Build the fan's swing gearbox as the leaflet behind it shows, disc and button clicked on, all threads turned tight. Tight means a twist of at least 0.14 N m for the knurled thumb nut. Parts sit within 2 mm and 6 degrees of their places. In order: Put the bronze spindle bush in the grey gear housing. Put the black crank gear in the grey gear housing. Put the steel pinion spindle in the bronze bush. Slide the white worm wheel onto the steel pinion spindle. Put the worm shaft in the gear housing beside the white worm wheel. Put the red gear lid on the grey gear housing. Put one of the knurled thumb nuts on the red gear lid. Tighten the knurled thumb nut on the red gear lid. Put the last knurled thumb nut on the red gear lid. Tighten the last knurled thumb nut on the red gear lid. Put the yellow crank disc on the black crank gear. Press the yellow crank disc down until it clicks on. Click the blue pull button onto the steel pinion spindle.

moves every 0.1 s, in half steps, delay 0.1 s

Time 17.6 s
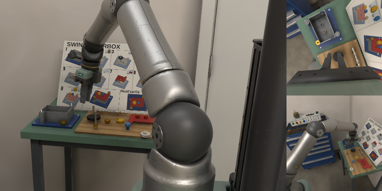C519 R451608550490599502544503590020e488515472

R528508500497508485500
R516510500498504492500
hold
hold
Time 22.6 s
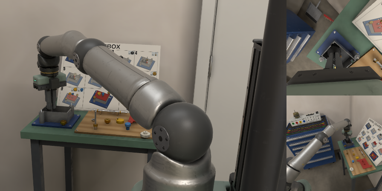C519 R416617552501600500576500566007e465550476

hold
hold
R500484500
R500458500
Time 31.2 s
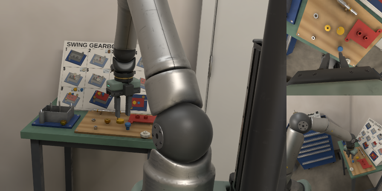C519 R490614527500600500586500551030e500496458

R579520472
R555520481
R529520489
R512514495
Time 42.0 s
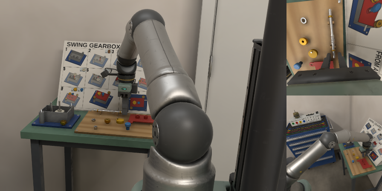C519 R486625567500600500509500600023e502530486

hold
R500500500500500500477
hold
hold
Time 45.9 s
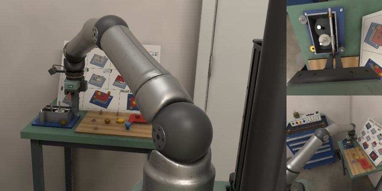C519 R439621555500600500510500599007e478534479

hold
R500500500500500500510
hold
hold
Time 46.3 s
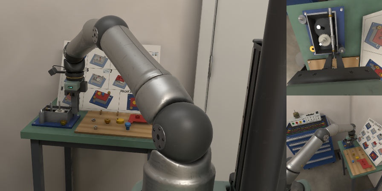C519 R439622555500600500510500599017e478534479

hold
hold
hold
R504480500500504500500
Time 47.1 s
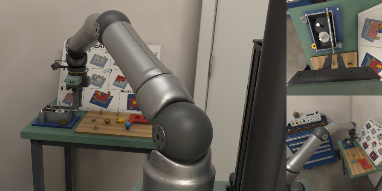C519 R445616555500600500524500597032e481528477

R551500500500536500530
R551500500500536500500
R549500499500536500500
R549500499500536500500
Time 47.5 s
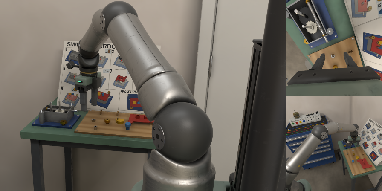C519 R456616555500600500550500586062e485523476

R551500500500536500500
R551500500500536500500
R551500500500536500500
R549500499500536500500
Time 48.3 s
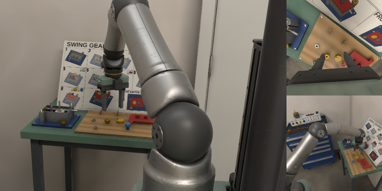C519 R477616555500600500587500550062e492516475

R551500500500536500500
R551500500500536500500
R549500499500536500500
R549500499498536499500
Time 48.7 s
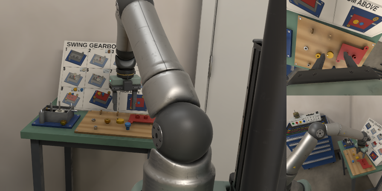C519 R488616554500600501597500524062e495515475

R549502499498534499500
R548504500500532500500
R542504499500530500500
R531510499500522500500
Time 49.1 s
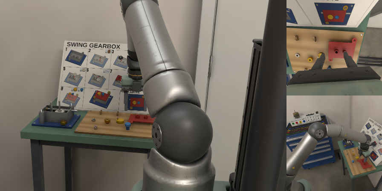C519 R500617554500600500600500496062e497514475

R517514498500512500500
R507510500500506500500
hold
hold
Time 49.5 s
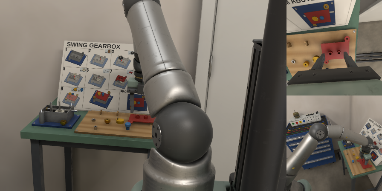C519 R502619554500600500599500490062e498515476

R500500500
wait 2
R500512500
R502526501501500498500
R502528501
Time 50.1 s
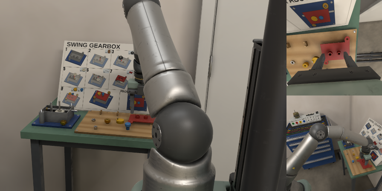C519 R502622554500600500599500490062e497516477

R500520500
R500510500
hold
hold
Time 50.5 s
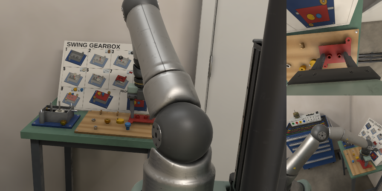C519 R502624554501600501599500490062e497518477

R500500500500500500460
R500500500500500500460
R500500500500500500460
R500500500500500500490
R500500500500500500490
R500500500500500500490
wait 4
R485478498
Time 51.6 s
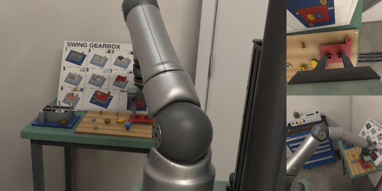C519 R502624554501600501599499490047e497518477

R466458499
R437456498
R413468498
R400474497
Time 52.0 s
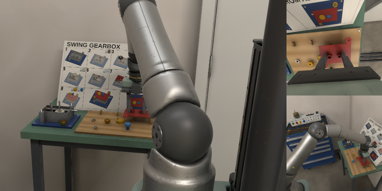C519 R492617554501600501599500490047e491515474

R398478496
R400480497
R400478497
R398478496
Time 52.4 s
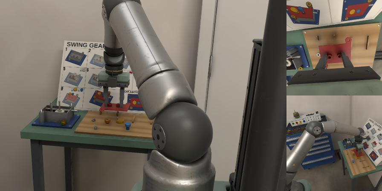C519 R467611553501600501599499490047e482517471

R398480496499500502500
R398480496
R398480496
R397478498
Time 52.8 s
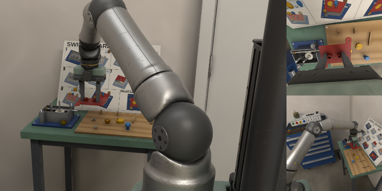C519 R444607552500600500599500490047e473523470

R400480497
R406488499
R418498498
R445512498
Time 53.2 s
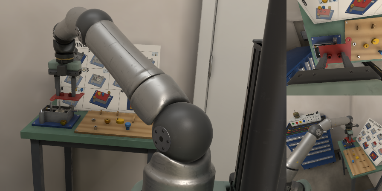C519 R424604552501600500599500490047e466536472

R473520498499498502500
R490514501
R497504501500500500500
hold
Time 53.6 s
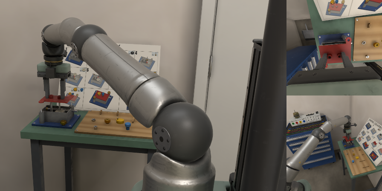C519 R420607551500600500600500490047e465541473

R500500500
hold
hold
hold
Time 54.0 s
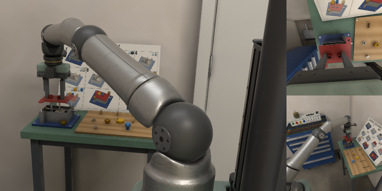C519 R420607551500600500600500490047e465541473

hold
R500502500498502499500
R500506500
R500510500
R500510500
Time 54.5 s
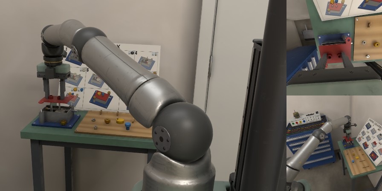C519 R420608551501600499599499489047e465542474

R500510500
R500510500
R500510500
R500512500
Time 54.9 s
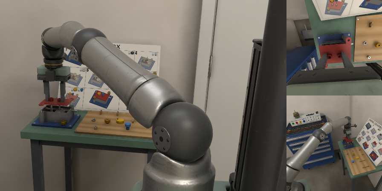C519 R420610551501600499599499489047e465543474

R500512500
R500512500
R500512500
R500512500
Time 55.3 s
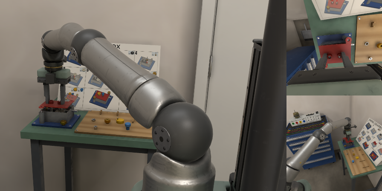C519 R420613551501600499599499489047e464544474

R500510500
R500510500
R500510500
R500508500
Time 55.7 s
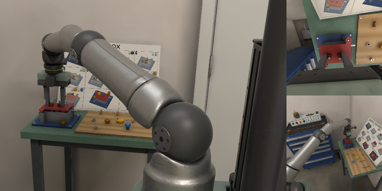C519 R420615551501600499599499489047e464544474

R500506500
hold
R500502500499500502510
R500502500499500502509
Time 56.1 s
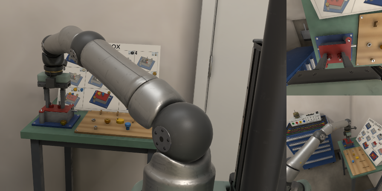C519 R420616551500600499599500489057e464544474

hold
hold
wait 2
R500476500
R502454497
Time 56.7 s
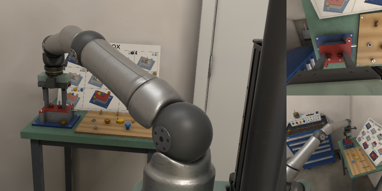C519 R420616551500600499599500489056e464544474

R511448485500494500500
R522460471500488500481
R533496455503484499500
R540536447503480499500
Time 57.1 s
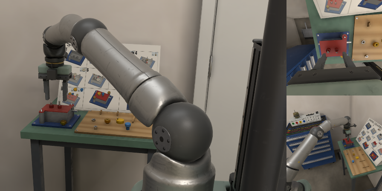C519 R424606547500600499600500495037e465528467

R533556455500482500500
R524556470500490500500
R512546484500494500500
R504532493
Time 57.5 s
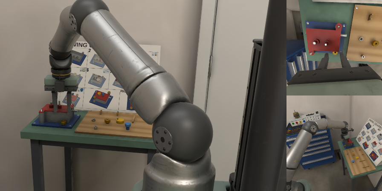C519 R430618538500600500600500506037e466522464

R501518498
hold
hold
hold
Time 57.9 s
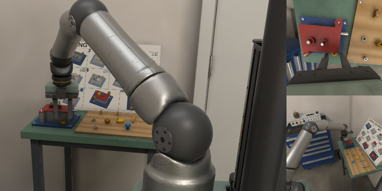C519 R430621538500600500600500507037e466523464

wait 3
R501500503
hold
R500500500
hold
hold
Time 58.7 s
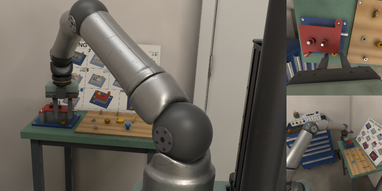C519 R430621538500600500600500507037e466523464

R500512500
R500526500
R500528500
R500520500
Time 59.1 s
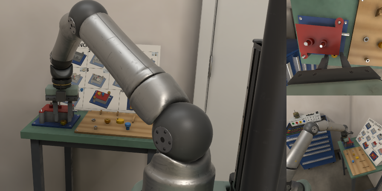C519 R430625538500600500600500507037e465525465

R500510500
R500504500501500498500
hold
R500500500500500500463
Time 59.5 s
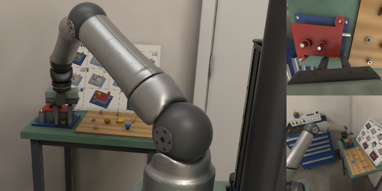C519 R430626538501600500600499507037e464526465

hold
hold
hold
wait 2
R500468500
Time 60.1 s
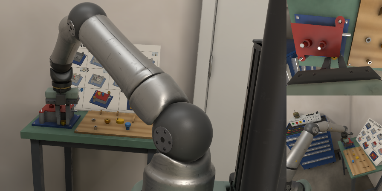C519 R430626538500600500600500507021e465526465

R497438501
R490416501500492500500
R479418504498484499500
R465444505498474499500
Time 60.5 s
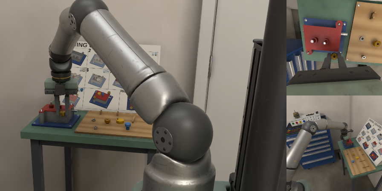C519 R429612539500600500599500511021e466520463

R453478510500466500500
R447500511500462500500
R448508509500462500500
R453512510500466500500
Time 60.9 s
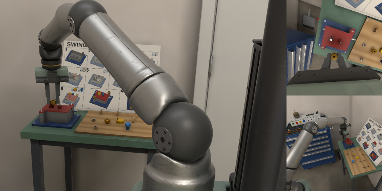C519 R419608540501600500593499536021e463528466

R458516508500470500500
R468520507500476500500
R480518502499486502500
R490512501501494503500
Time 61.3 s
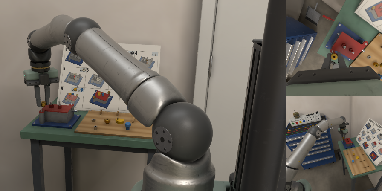C519 R410612542501600500584500555021e461538469

hold
hold
hold
hold
R500502500
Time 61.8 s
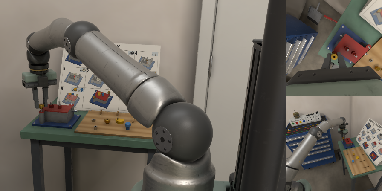C519 R410612542500600500583500556021e461538469

R500504500
R500508500
R500510500
R500508500498500499500
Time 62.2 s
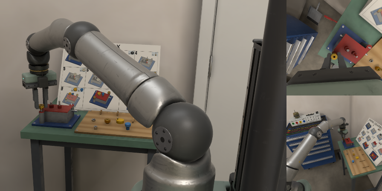C519 R410614542500600500583500556021e461538469

hold
hold
hold
hold
R500502500500544500509
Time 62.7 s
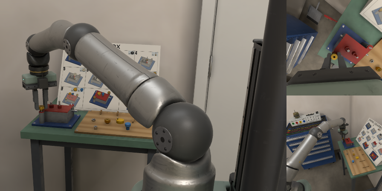C519 R410614542500600500583500556021e461539469

R500502500500590500500
R500502500500606500500
R500502500500606500500
R500502500500606500500
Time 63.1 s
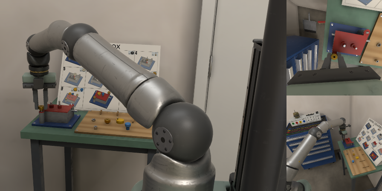C519 R410614542500600500600500495021e459539468

R500502500500606500500
R498502499498606499500
R497502501498606499500
R497502501501606498500
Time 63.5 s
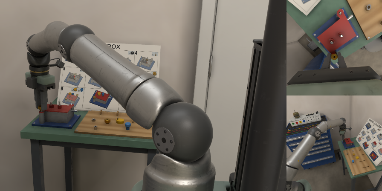C519 R410614542500600499558499418021e457541467

R497502501503606499500
R497502501502606501500
R497502501500606500500
R497502501500606500500
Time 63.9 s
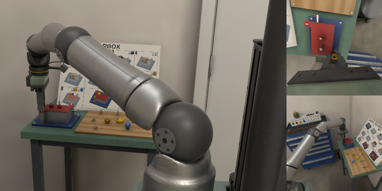C519 R410614542500600499491499400021e455542465

R497502501500590500510
R497502501502516501506
R499502502502438501500
R500498500500400500500
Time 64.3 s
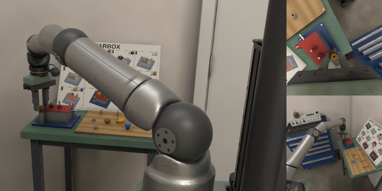C519 R410614541500600499467499406027e455541465

R501498503500394500500
R499500502500394500500
R500500500500394500500
R500500500500394500500
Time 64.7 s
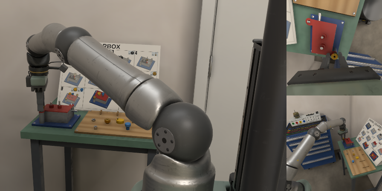C519 R410614542500600499536499407027e457541466

R500500500499394502500
R500500500499394502500
R502500501500394500500
R501500498500394500500
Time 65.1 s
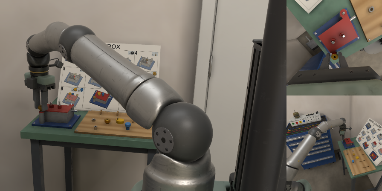C519 R410614542500600499596500471027e459540468

R500500500500394500500
R500500500500394500500
R500500500500394500500
R500500500500394500500
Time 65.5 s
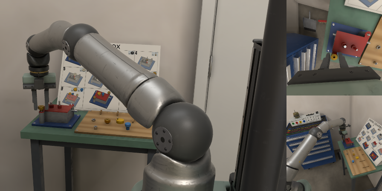C519 R410614542500600500587500549027e461539469

R500500500500394500500
R500500500500394500500
R500500500500394500500
R502500501500394500500
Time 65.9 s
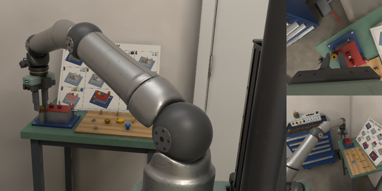C519 R410614542500600500534500594027e463539471

R500500500500394500500
R498500499500394500500
R500500500500394500500
R502500501500394500500
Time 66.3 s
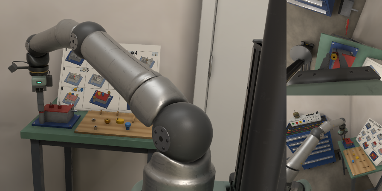C519 R410614542500600500447500585027e465538473

R500500500500402500500
R500500500500440500500
R500500500500480500500
R500500500
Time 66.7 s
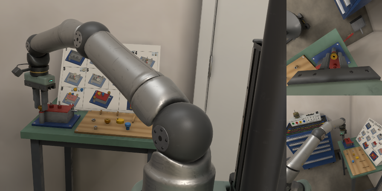C519 R410614542500600500414500551027e467538474

R500500500500500500500
hold
R500500500500508500492
R500502500499544502500
R497502501499584502500
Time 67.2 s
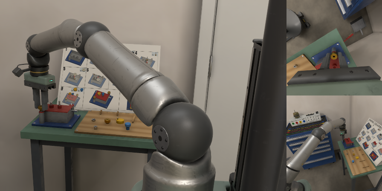C519 R410614542500600500422500563021e467538473

R497502501500602500500
R497502501502604501500
R497502501502606501500
R497502501500606500500
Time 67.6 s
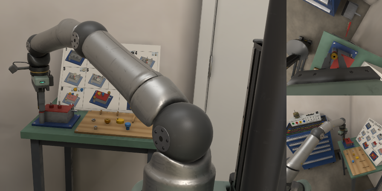C519 R410614542500600501488499599021e464537471

R497502501500604500500
R497502501500606500500
R497502501500606500500
R497502501502606501500
